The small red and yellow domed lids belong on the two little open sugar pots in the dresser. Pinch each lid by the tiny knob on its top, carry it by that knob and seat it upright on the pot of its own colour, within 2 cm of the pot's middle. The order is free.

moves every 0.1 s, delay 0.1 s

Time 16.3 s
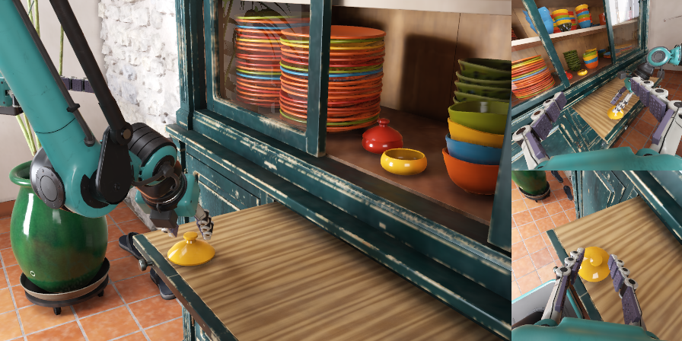C520 R472604455511574566599500484033e433481365 L427548473599507486486501401116e372476411

R499499500500500500467
hold
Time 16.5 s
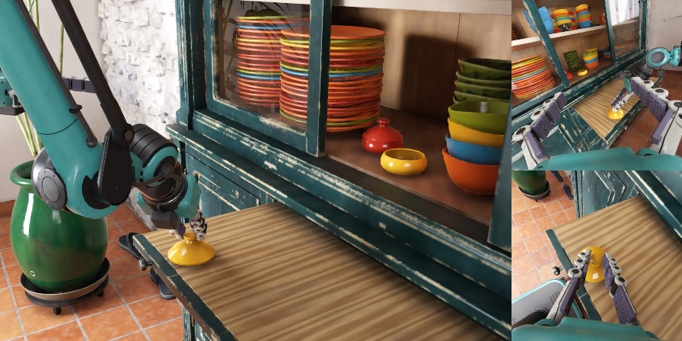C520 R472604455511575566599500484024e433481365 L427548473599507486486501401116e372476411

hold
hold
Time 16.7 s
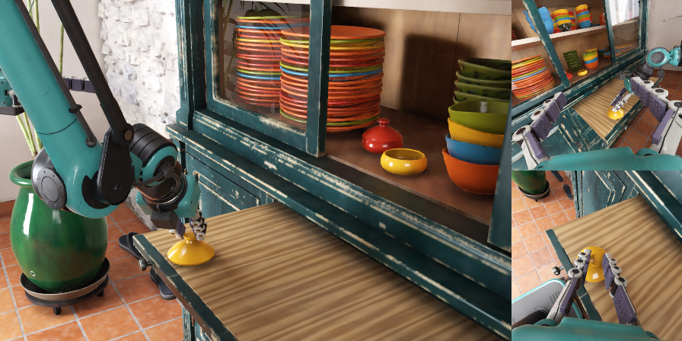C520 R472604455511574566599500484024e433481366 L427548473599507486486501401116e372476411

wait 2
R500490499500501500500
R501481499500502500500
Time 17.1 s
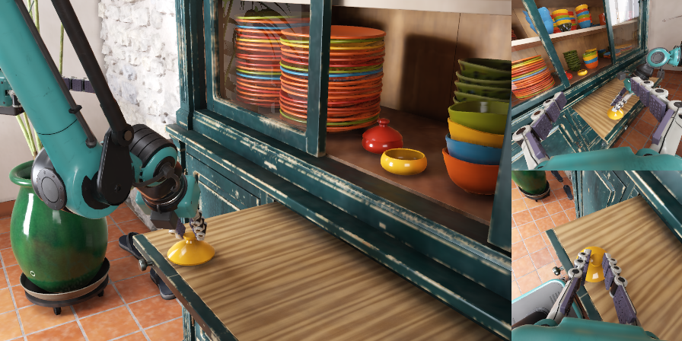C520 R472603456511574566599500484024e433481365 L427548473599507486486501401116e372476411

R506466499500505500500
R513455500500506500500
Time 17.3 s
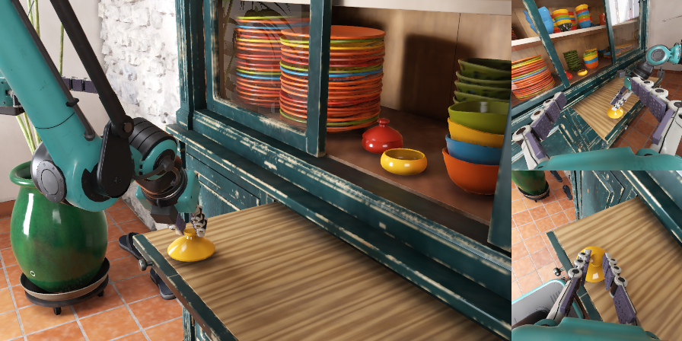C520 R472599456512575565598500482024e430479361 L427548473599507486486501401116e372476411

R529452502501508500500
R545455504501509500500
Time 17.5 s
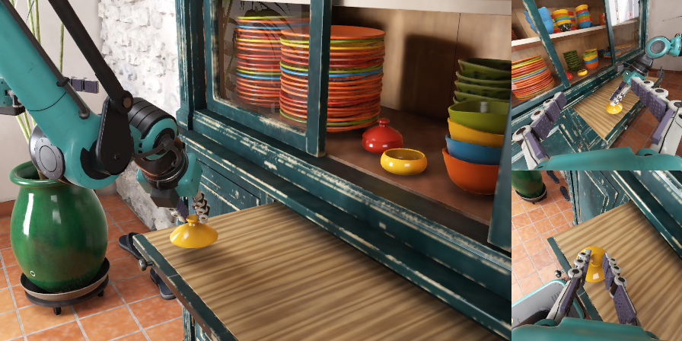C520 R476592456514575564598500478024e426477354 L426548473599507486485501401116e372476411

R558462506501510500500
R566469507501511499500
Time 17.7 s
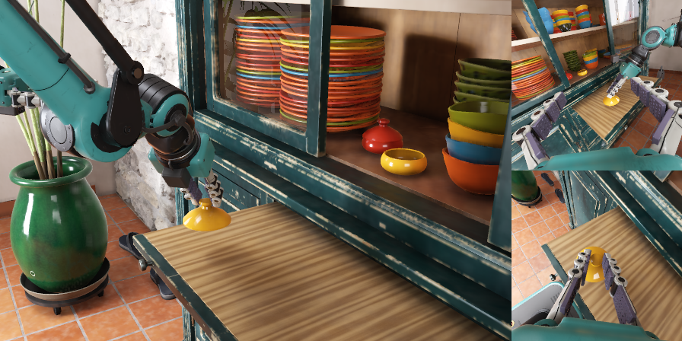C520 R487584457518575564596501472024e425477352 L427548473599507486486501401116e372476411

R568473507501511499500
R569474507501511499500
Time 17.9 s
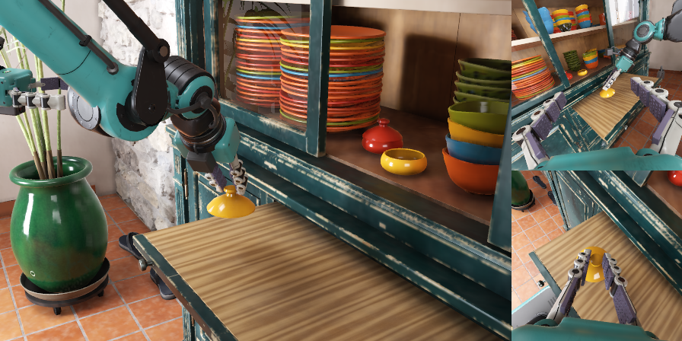C520 R495581458521575563595501467024e427477353 L427548473599507486486501401116e372476411

R569475507500510499500
R569475507500510499500
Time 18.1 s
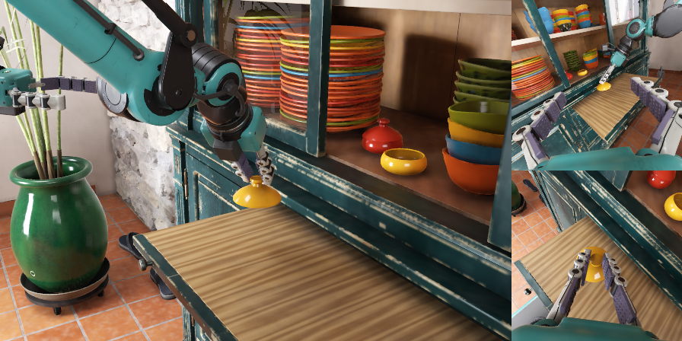C520 R506577460525575562593501462024e430478355 L427548473599507486486501401116e372476411

R569475507500510499500
R570475507501511499500
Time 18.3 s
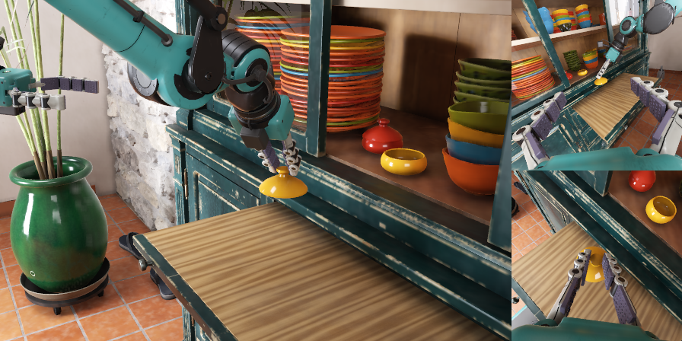C520 R518573461528575560590500457024e434479358 L427548473599507486486501401116e372476411

R569475507501511499500
R568475506501511499500
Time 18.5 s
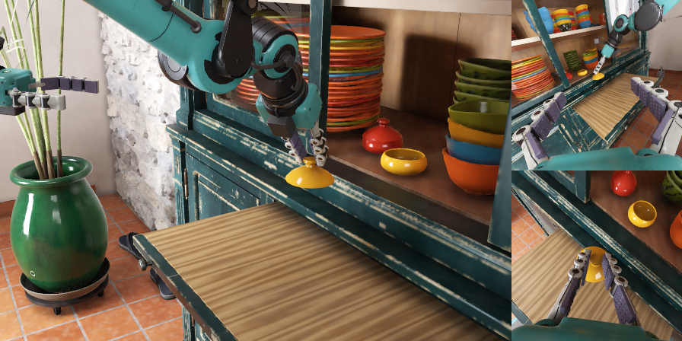C520 R532569463532575558587501451024e438480360 L427548473599507486486501401116e372476411

R564476506500510499500
R557479505500508499500
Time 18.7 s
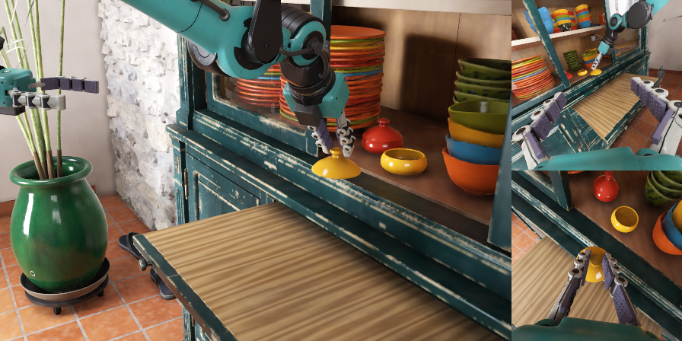C520 R540566464535575556585501447024e442482363 L427548473599507486486501401116e372476411

R545483504500507499500
R532487503501505499500
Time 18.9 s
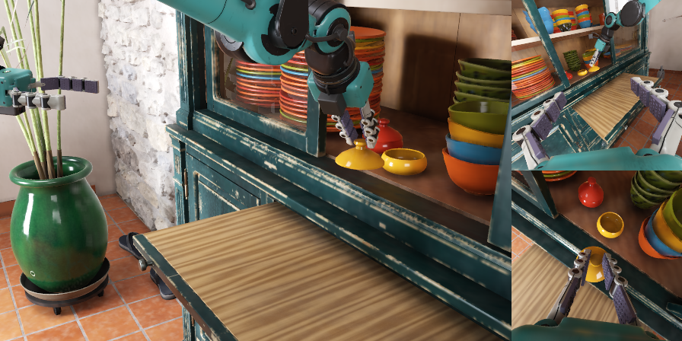C520 R550562465537575554582500443024e446484365 L427548473599507486486501401116e372476411

R518492501
R508495500
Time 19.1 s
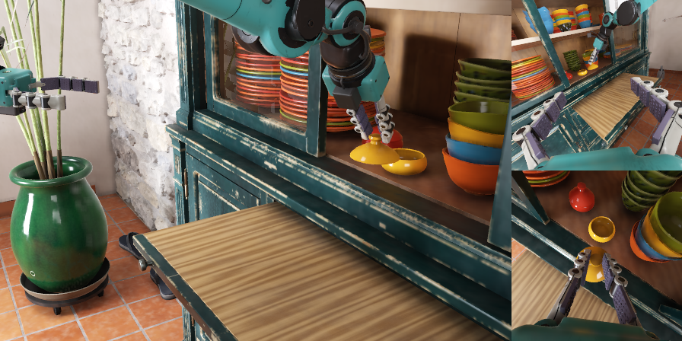C520 R552561465539575554581500442024e448485366 L427548473599507486486501401116e372476411

hold
hold
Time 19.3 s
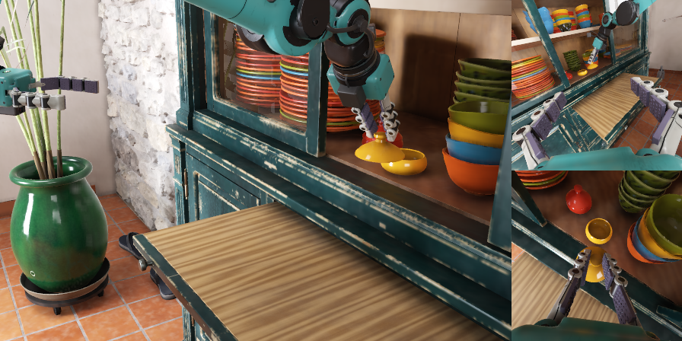C520 R553561466539574554581500442024e449486366 L427548473599507486486501401116e372476411

hold
R503499504
R507499509
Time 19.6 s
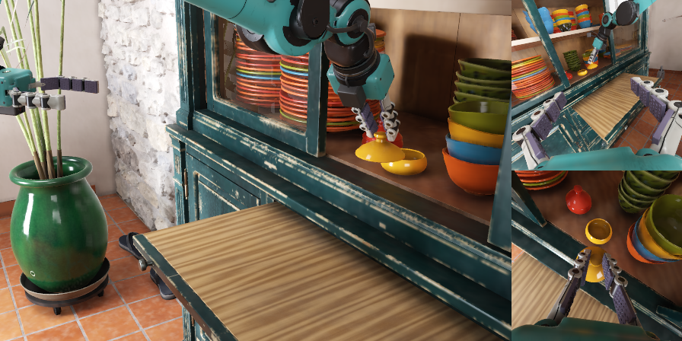C520 R553561466539574554581500442024e449486367 L427548473599507486486501401116e372476411

R514500518
R520501526
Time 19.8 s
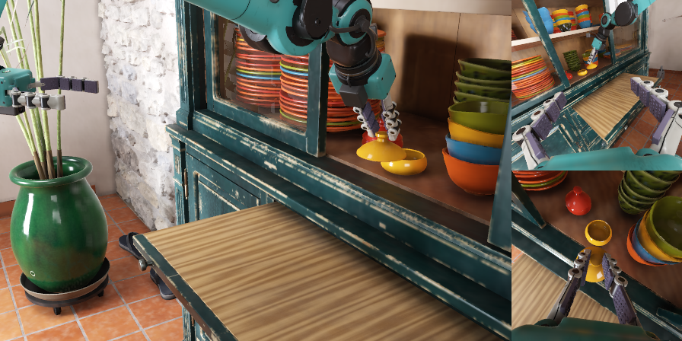C520 R555562468539574554581500442024e451487369 L427548473599507486486501401116e372476411

R526502535
R529503541
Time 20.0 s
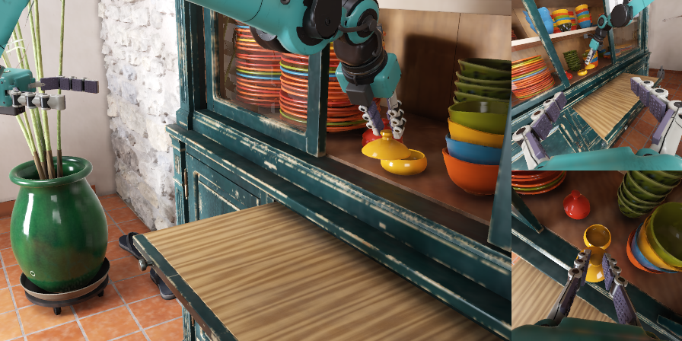C520 R560562475539575554581500442024e455490372 L427548473599507486486501401116e372476411

R529503541
R527504537
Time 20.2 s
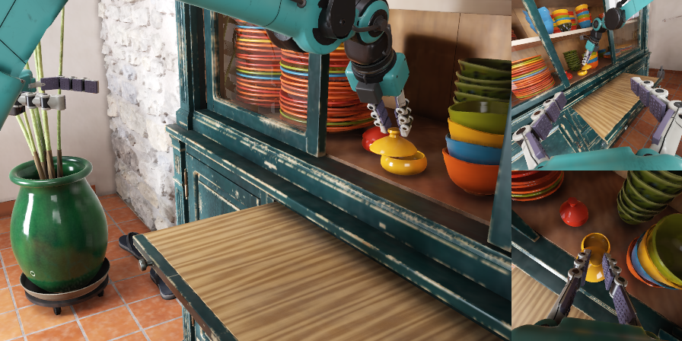C520 R564563481539575554581500442024e460496378 L427548473599507486486501401116e372476411

R521507528
R514509518
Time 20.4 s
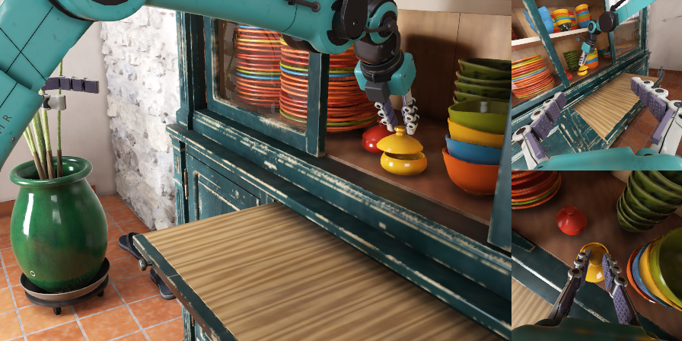C520 R569565487539575554581500442024e464501382 L427548473599507486486501401116e372476411

R507509509
R502507503
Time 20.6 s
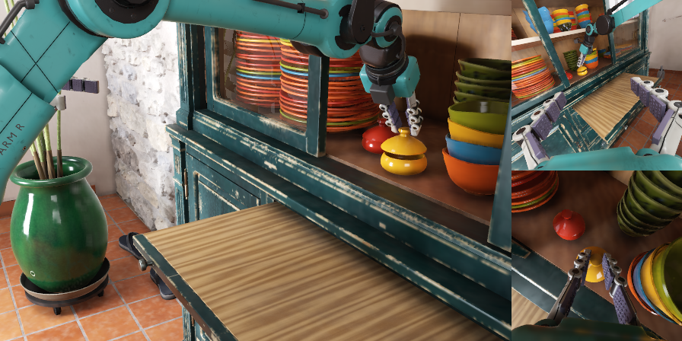C520 R570566489539575554581500442024e465504384 L427548473599507486486501401116e372476411

R500506500
R499505499
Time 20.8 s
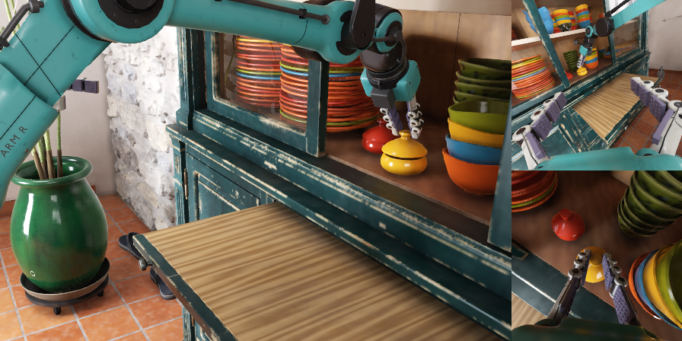C520 R570567489539574554581500442024e466504384 L427548473599507486486501401116e372476411

R500504499
R500503499
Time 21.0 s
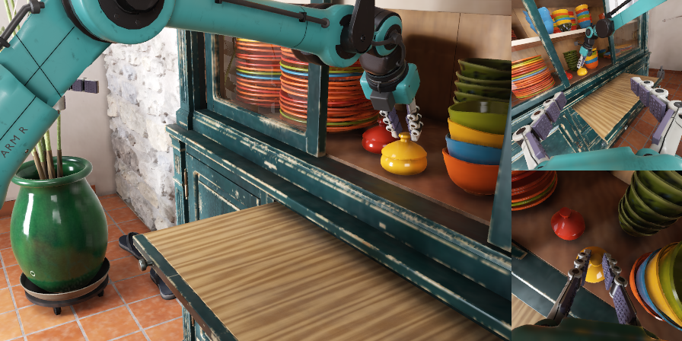C520 R570569489539574554581500442024e466504384 L427548473599507486486501401116e372476411

hold
hold
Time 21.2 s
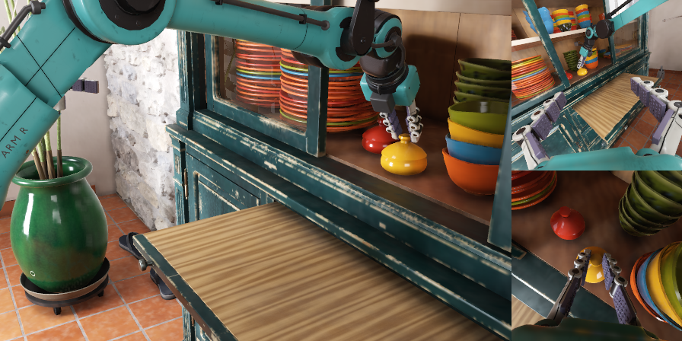C520 R570569489539574554581500442024e466504384 L427548473599507486486501401116e372476411

hold
R500498499
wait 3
R499499499500500500524
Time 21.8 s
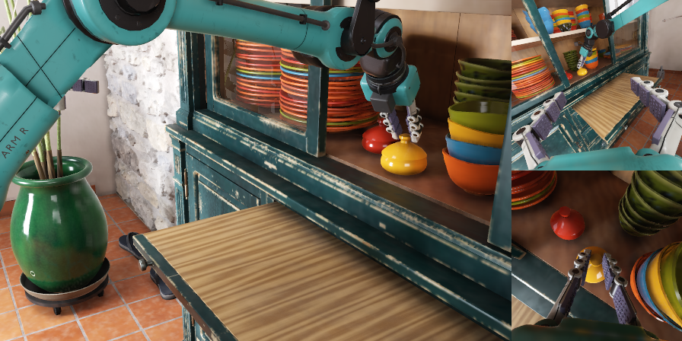C520 R570569489539574554581500442024e466504384 L427548473599507486486501401116e372476411

hold
hold
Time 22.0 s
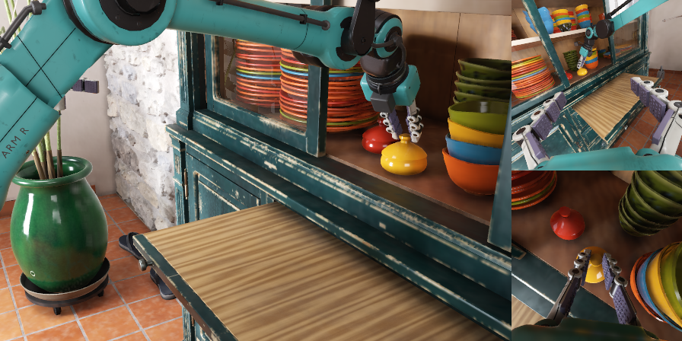C520 R570569489539574554581500442028e466504384 L427548473599507486486501401116e372476411

hold
R499497498
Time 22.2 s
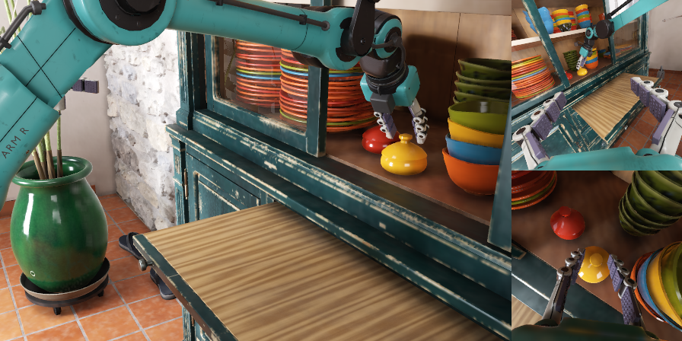C520 R570569489539574554581500442048e466504384 L427548473599507486486501401116e372476411

R497495495
R494491491
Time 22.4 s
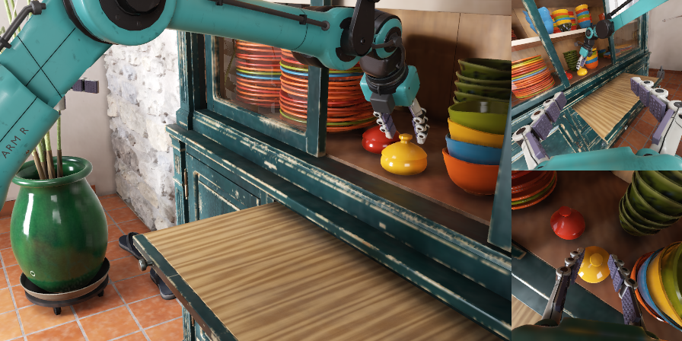C520 R570569489539574554581500442048e466504384 L427548473599507486486501401116e372476411

R488486483
R482481475
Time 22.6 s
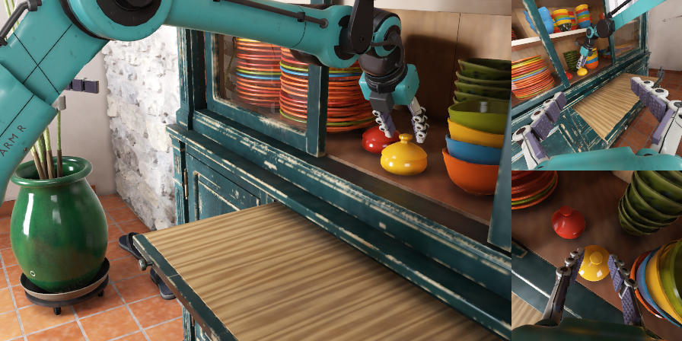C520 R568567486539574554581500442048e464502383 L427548473599507486486501401116e372476411

R475481465
R469483457
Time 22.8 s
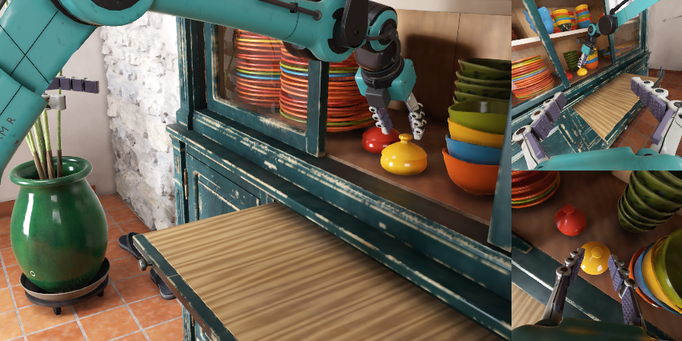C520 R564564481539574554581500442048e461497379 L427548473599507486485501401116e372476411

R466487451
R464489450
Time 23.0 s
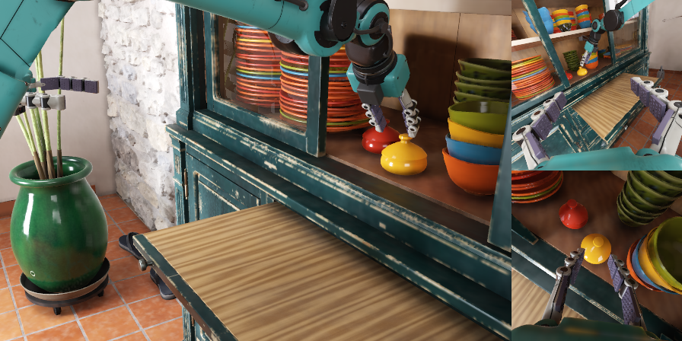C520 R560562475539574554581500442048e455491373 L427548473599507486485501401116e372476411

R466491453
R469492458
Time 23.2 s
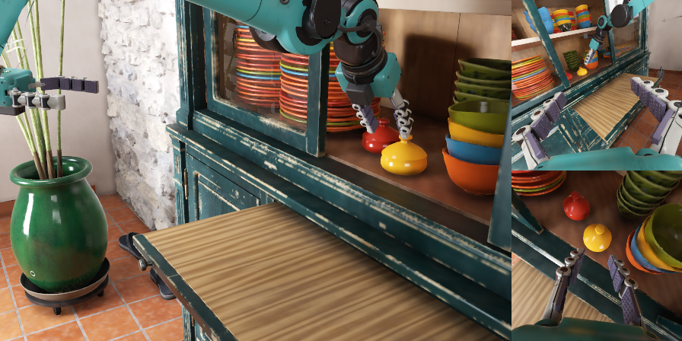C520 R553560465539574555581500442048e449486367 L427548473599507486485501401116e372476411

R476494467
R482495476
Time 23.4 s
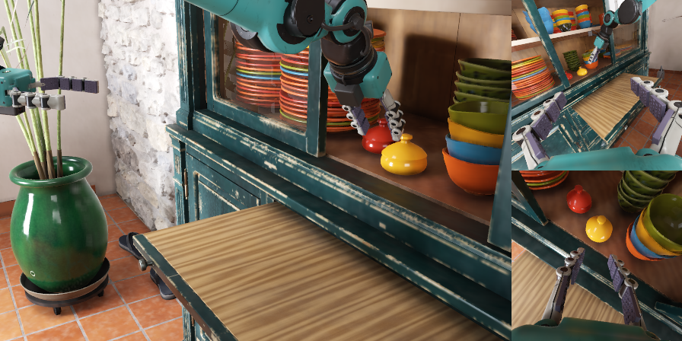C520 R550560461539574555581500441048e445483363 L427548473599507486485501401116e372476411

R489497486
hold
